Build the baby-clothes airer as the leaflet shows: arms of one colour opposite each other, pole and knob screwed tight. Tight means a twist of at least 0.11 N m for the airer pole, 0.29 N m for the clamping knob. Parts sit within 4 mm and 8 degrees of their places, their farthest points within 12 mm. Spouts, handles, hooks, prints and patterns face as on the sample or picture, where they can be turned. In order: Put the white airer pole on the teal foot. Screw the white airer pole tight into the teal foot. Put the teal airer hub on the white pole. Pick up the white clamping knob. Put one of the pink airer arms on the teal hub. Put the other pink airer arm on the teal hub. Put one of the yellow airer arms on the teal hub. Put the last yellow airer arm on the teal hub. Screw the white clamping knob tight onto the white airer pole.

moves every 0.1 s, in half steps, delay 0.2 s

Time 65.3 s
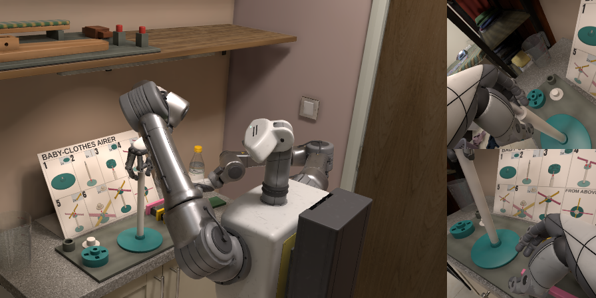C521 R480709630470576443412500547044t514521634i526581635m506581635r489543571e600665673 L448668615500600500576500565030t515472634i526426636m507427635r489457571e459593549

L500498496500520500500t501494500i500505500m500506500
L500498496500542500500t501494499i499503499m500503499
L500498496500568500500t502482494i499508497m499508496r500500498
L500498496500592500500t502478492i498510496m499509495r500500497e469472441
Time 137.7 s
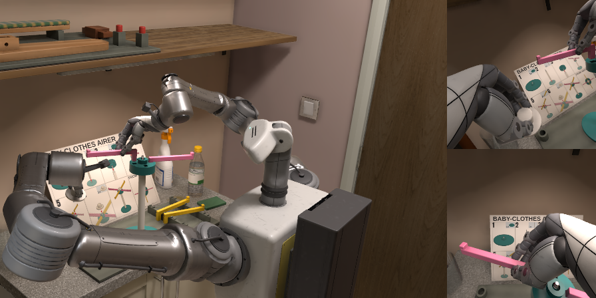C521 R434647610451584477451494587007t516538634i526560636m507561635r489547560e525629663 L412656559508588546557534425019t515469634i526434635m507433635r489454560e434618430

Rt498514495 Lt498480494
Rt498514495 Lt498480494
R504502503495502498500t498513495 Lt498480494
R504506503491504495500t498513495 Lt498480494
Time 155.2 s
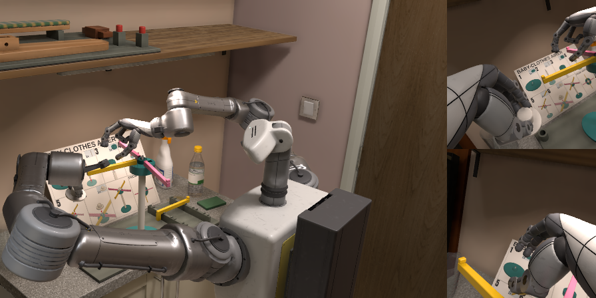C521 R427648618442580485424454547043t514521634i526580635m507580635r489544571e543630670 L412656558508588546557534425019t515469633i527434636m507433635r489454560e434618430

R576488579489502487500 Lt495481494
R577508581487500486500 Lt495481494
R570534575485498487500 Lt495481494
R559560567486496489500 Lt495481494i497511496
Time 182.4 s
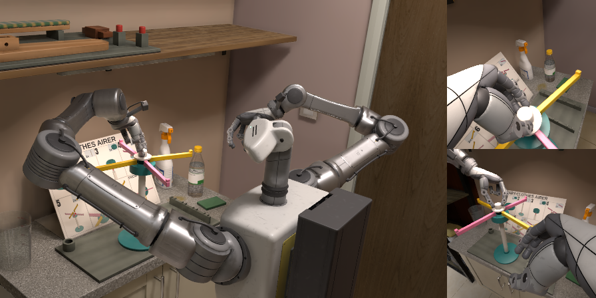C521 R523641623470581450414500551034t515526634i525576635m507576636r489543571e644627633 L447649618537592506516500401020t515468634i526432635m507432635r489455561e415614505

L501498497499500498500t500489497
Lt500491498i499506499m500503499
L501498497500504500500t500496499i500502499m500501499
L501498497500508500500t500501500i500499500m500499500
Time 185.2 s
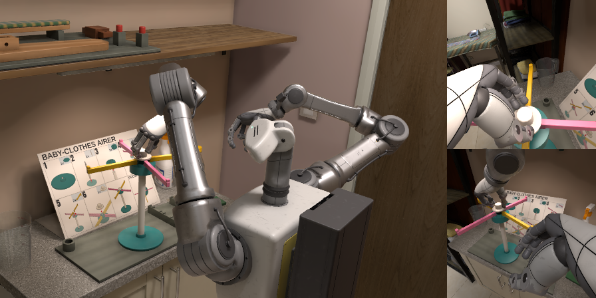C521 R524641623470581450414500551034t515526634i525576635m507576636r489543571e644627634 L449649617468592522557500582036t514476634i526424635m507423635r489456571e475581545

L501498497500506500500t501496500i500505500m500498500
L501500497500510500500i500505500
L499498494500538500500t501497500i500506500
L497498493500570500500t500501500i500506500
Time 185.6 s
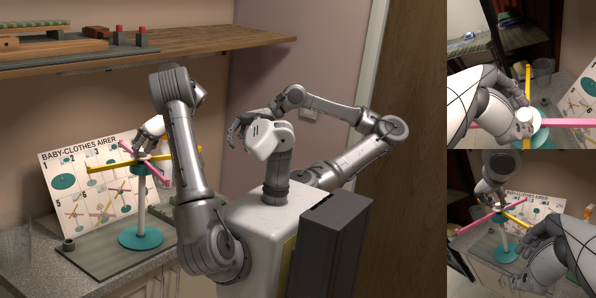C521 R524641623470581450414500551034t515526634i525576635m507576636r489543571e643627634 L449649617469592524562500579028t515470634i526431636m507422635r489456571e474580544

L493498490500596500500t500498499i499502499m500502499
L491498491499612498500t500493498i499503498m500504499r500500498e417480389
L491498495499620498500t501489498i499503498m500505499r500500497e396500382
L492498497502622499500t501489497i499505498r500500497e375528385
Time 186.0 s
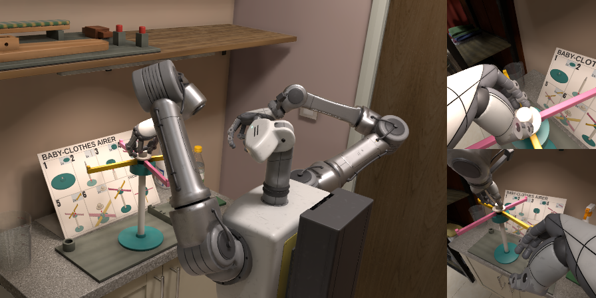C521 R524641623470581450414500551034t515526634i525576635m507576636r489543571e643627634 L448649617484592536592501539027t515471634i526433636m507422635r489456571e468575532

L493500499502622499500t501489498m500506499r500500497
L493500499501620497500t500490497r500500497
L494500501499614498500t500491498i499506499r500500497
L495500503501608497500t500491498m500508498r500500497
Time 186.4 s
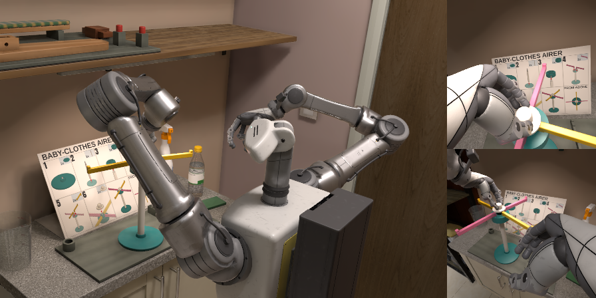C521 R524641622470581450414500551034t515526634i525576635m507576636r489543571e644627634 L448649617516593534589501455025t515468634i526432635m507421635r489456568e444580509

L495500504503602496500t500491498r500499497
L497500504503594496500t500490497r500499497e424628526
L496498502503566496500t500490498i499508498r500499497
Lt500489497
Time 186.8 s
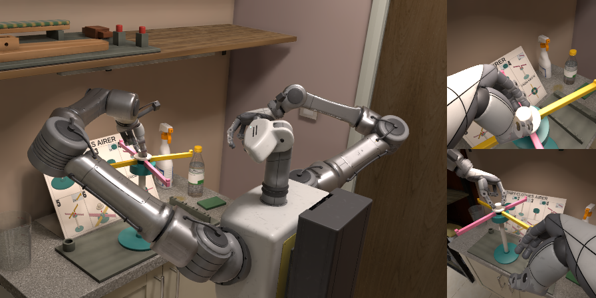C521 R524641623470581450414500551034t515526634i525576635m507576636r489543571e644627633 L448649617535593513536500407022t516468634i526432636m507428633r489456564e420604502

L501498497500508496500t500489498r500499498
Lt500489497m500501500
Lt500492498m500500501r500498499
Lt500493498i499507498
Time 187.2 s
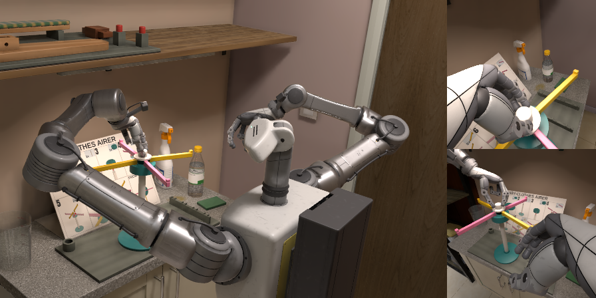C521 R524641623470581450414500551034t515526634i525576635m507576636r489543571e644627633 L448649617538592506515500401021t516467634i526432636m507429633r489455561e414615505

Lt500493498
Lt500495499i499505499
L501500497500504500500t500499500i500501500r500501500
L501498497500506500500t500501500i500499500
L499496498m500499500
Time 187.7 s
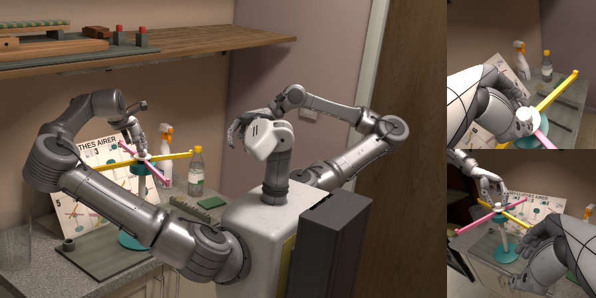C521 R524641623470581450414500551034t515526634i525576635m507576636r489543571e644627633 L448649617539592506514500401022t515469634i526432636m507429634r489453560e414616505

L498496496500490500500i500499500m500498500
L501496493501462502500t500501500i500498500
L502496490501432502500t500503500i500496500m500496500
L506496490500412500500t499506499i500492499m500494500r500501504e575378475
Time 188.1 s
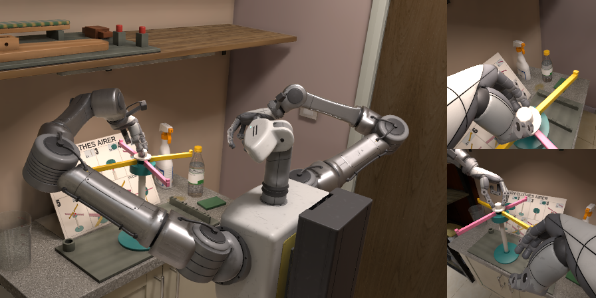C521 R523641623470581450414500551034t515526634i525576635m507576636r489543571e644627633 L447649618538592507518500402025t515470634i526431636m507427634r489454560e414616506

L508496489500400500500t499505500m500494501r500501506e604362499
L509496491499394503500m500497501r500501507e624366527
L505496493499392503500m500500501r500501506e631386554
L505498496499392503500r500501505e633410578
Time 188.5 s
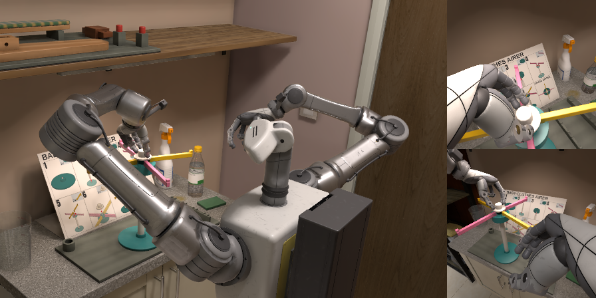C521 R524641622470581450414500551034t515526634i525576635m507576636r489543571e644628633 L448649617528592528572499431037t514475634i526423635m507421635r489455565e427594501

L506498495499392503500m500502500
L507498497499392503500
L508498498497392504500r500500501e613486614
L509500500497392504500e601508618
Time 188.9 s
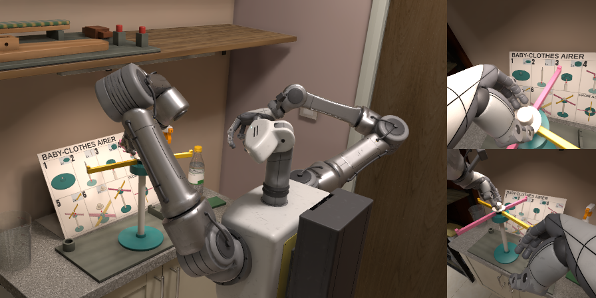C521 R524641623470581450414500551034t515526634i525576635m507576636r489543571e643627634 L448648617498592540600499508037t514476634i526423635m507423635r489456571e458574519

L512500501498396501500e580528615
L510502502498408501500e556542602
L506504499498428501500e535544581
L504504498498458501500
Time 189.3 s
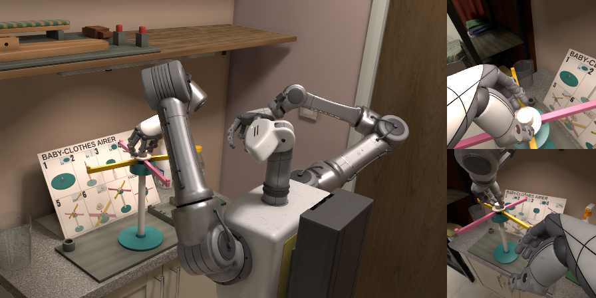C521 R524641623470581450414500551034t515526634i525576635m507576636r489543571e643627634 L449648617472592528570500572037t514476634i526423635m507423635r489456571e474578540

hold
hold
hold
L501500497500504500500t500497500i499502500m500503500
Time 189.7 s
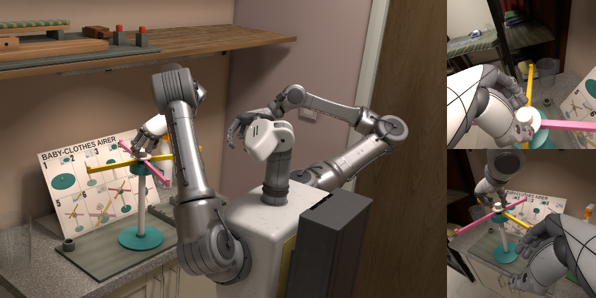C521 R524641623470581450414500551034t515526634i525576635m507576636r489543571e643627634 L449649617467592521555500583037t514476634i526423635m507423635r489456571e476581546

L501500497500508500500t501495500i499504500m500505500
L500498496502508499500t501495500i500504500m500501500
L500498496502506499500t501495500i500504500
L499500498500506500500t501496500i500504500m500499499
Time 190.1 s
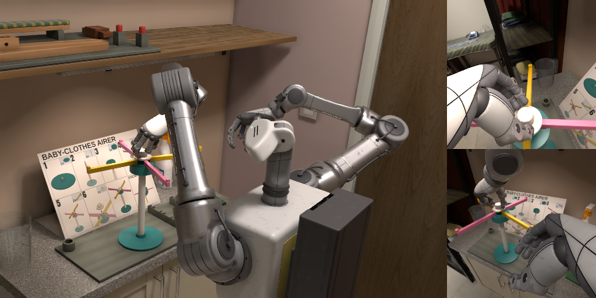C521 R524641623470581450414500551034t515526634i525576635m507576636r489543571e643628634 L449649617468592523559500581031t515472634i525426635m507424636r489456571e476580544

L499500498500510500500t500499500i500504500m500499500
L497498495500538500500t500501500i500504500
L494498492500568500500i500504500
L493498490500596500500i500505500e445464404
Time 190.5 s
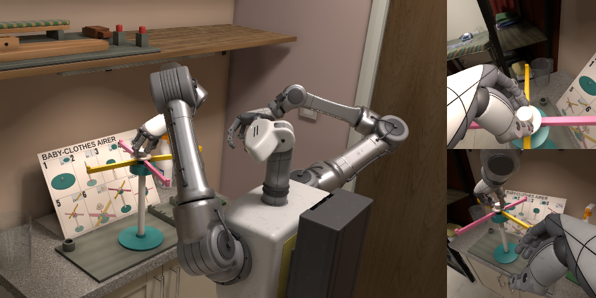C521 R524641623470581450414500551034t515526634i525576635m507576636r489543571e643628634 L449649618471592526568501573027t515470634i526430635m507424635r489456571e474579541

L491498491500612500500t500496499i500501500m500501500e419476388
L493498495499620498500t501491498i499502499m500502499r500500498e394498382
L492500497501622497500t501487497i499504498m500505499r500500497e374528386
L493500499501622497500t501489497i499506498r500500497
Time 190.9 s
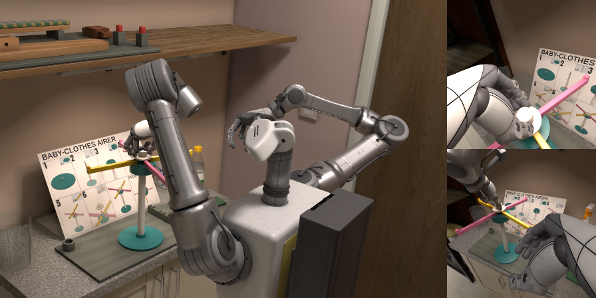C521 R524641622470581450414500551034t515526634i525576635m507576636r489543571e643627634 L448649617492592538598501518026t515470634i526432636m507425635r489456571e465574526

L493498499502622499500t500490498i499507498r500500497
L492498502502616499500t500491498i499508498m500503499r500500497
L491498504502608499500t500491498r500500497
L494498505501600497500t500490498i499509498r500500497
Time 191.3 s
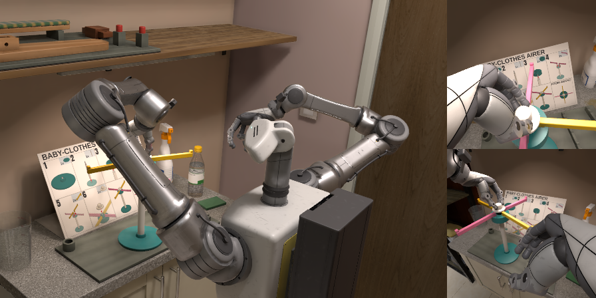C521 R523641622470581450414500551034t515526634i525576635m507576636r489543571e644628634 L448649617526593527572500430021t516467634i526431635m507428634r489456567e431590502

L495498504503592496500t500490498i499508498r500499497e424628526
L496498502503566496500t500489497r500499497
L498498501503532496500t500489497r500499497
L501498497t500489497
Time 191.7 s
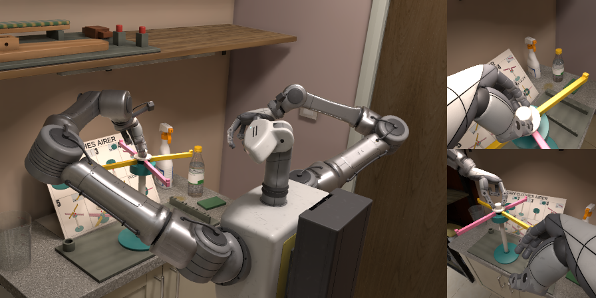C521 R524641623470581450414500551034t515526634i525576635m507576636r489543571e644628633 L448649617536593508522500402021t516468634i526432635m507429634r489456564e417610503

Lt500489497r500499498
Lt500491497i499506498m500501500
Lt500494498i499505498m500500501r500499499
L501498497499502498500t500497499i500502499m500500501
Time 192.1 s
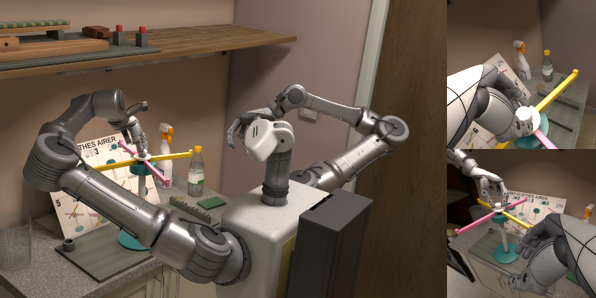C521 R524641623470581450414500551034t515526634i525576635m507576636r489543571e644628633 L448649617538592506515501401021t516467634i526432635m507429634r489454560e414615505

L501498497500506500500t500499500i500500501m500500499r500501501
Lt500500501i500499500m500500499
L499496498500498500500t500501500m500499499
L500496496500476500500i500499500m500498500
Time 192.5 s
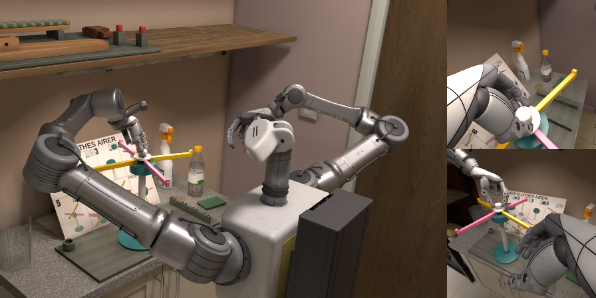C521 R524641623470581450414500551034t515526634i525576635m507576636r489543571e644628633 L448649617538592505513500401023t515469634i526431636m507429634r489455561e414616506

L501496493500448500500t500501499i500498500m500497500
L504496489500422500500t499506499i500493500m500494500r500500501e559392469
L507496488500404500500t499507500i500493500m500494501r500501505
L510496488501396502500t499505500r500501506
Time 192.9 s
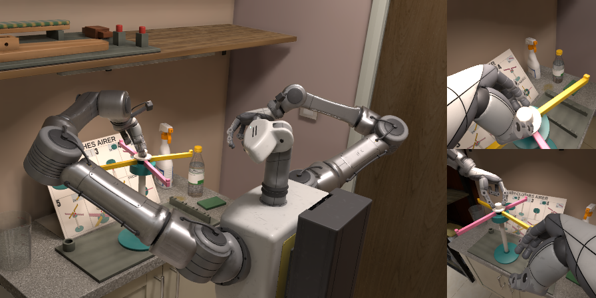C521 R523641623470581450414500551034t515526634i525576635m507576636r489543571e644628633 L447649618536592514536500407026t515471634i526430636m507426634r489455561e417610503

L507498492499394503500m500499501r500501506
L505498496499392503500m500501501r500501505e637398567
L505498496499392503500r500500504
L506496495499392503500
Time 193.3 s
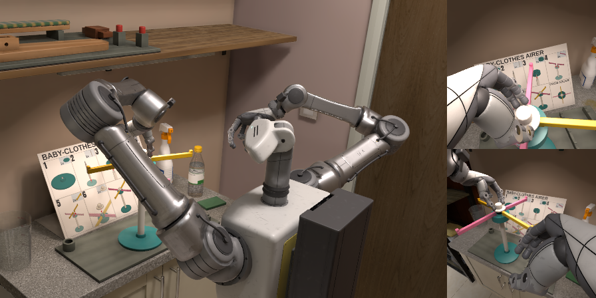C521 R524641623470581450414500551034t515526634i525576635m507576636r489543571e644627633 L448649617519592534588499453038t514476634i526423636m507421635r489456568e437584504

L509498496497392504500t500499500e620476611
L508498498497392504500e610498618
L510500502499392503500e592520620
L510502502498402501500e565538611
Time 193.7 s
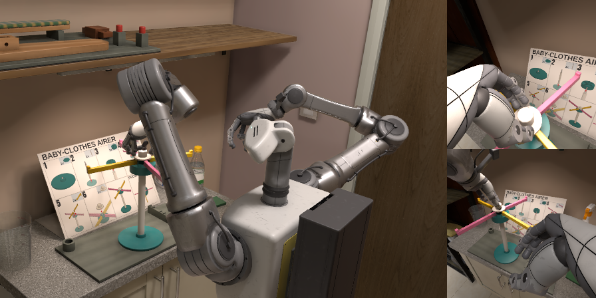C521 R524641623470581450414500551034t515526634i525576635m507576636r489543571e643627634 L448648617490592538596499526037t514476634i526423636m507422635r489456571e462573521

L507504501497414499500e544548596
L504504500497442499500
L504502498500474500500
hold
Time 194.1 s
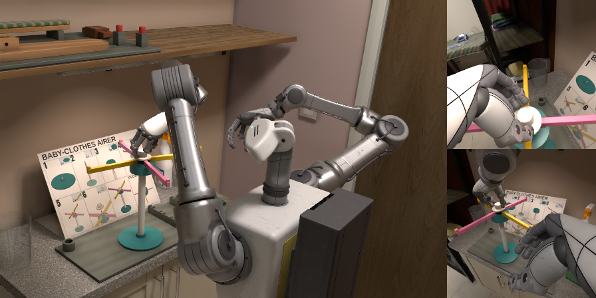C521 R524641623470581450414500551034t515526634i525576635m507576636r489543571e643627634 L449649617469592524560500580036t514475634i526423636m507422635r489456571e476578542

L504500494500500500500
Li500502500m500501500
L499500498500504500500t501497500i500505500m500504500
L499498498500508500500t501496500i500506500m500505500
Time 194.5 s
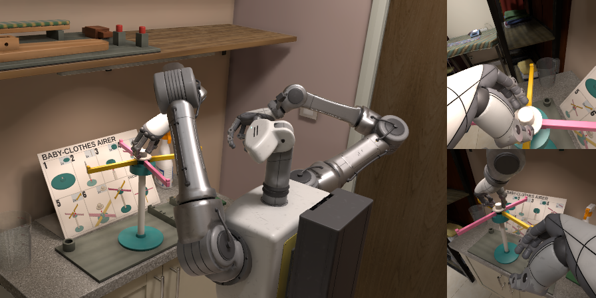C521 R524641622470581450414500551034t515526634i525576635m507576636r489543571e643627634 L449649617467592522555500583036t514475634i526423636m507422635r489456571e477580545

L500498496500508500500i500506500m500501500
L500500496500506500500t501497500i500506499m500500499
L499500498500504500500t500497500i500506499
L499498498500506500500t500497500i500506500
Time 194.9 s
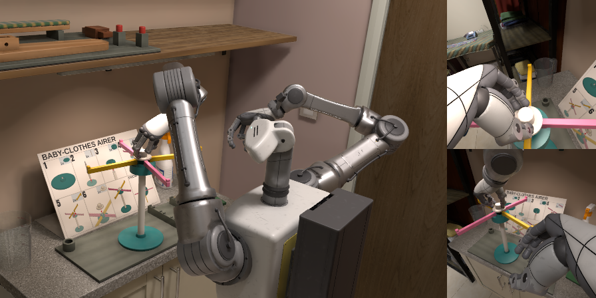C521 R524641623470581450414500551034t515526634i525576635m507576636r489543571e643627634 L449649617468592523559500580028t515472634i526431636m507424635r489456571e477580544

L498498496502528499500t500501500i499500500
L497498493502560499500t500496499i499502499m500503500r500500499
L495498489500590500500t500492498i498504498m500505499r500500497
L493498490500608500500t501489497i499506498m500505499e426470394
